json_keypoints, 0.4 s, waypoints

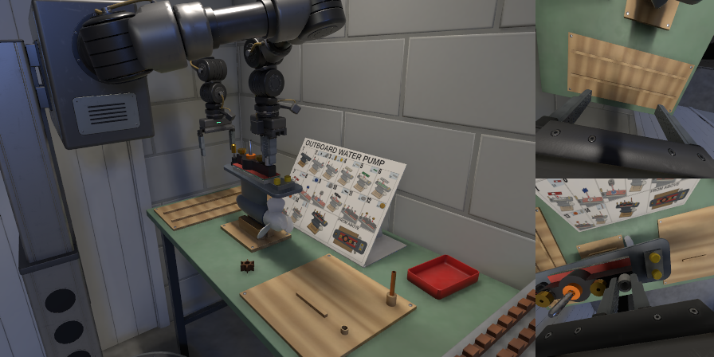R 452 -128 269, 0 0 -100, 3 -100 0, 21. L 469 250 213, 0 0 -100, -100 -4 0, 110. Base. Camera -77 -959 560, 50 80 -34, 84 -54 -3
{"right": {"points": [452.0, -127.8, 388.8, 451.7, -107.1, 268.8, 452.8, -148.0, 268.8]}, "left": {"points": [468.6, 250.2, 332.6, 403.8, 247.4, 212.6, 533.7, 252.0, 212.7]}, "base": [0.0, 0.0, 0.000]}

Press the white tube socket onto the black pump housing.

{"right": {"points": [452.0, -127.7, 379.6, 452.0, -111.6, 259.7, 452.9, -143.2, 259.6]}, "left": {"points": [468.6, 250.1, 332.7, 403.7, 247.3, 212.6, 533.6, 251.9, 212.8]}}
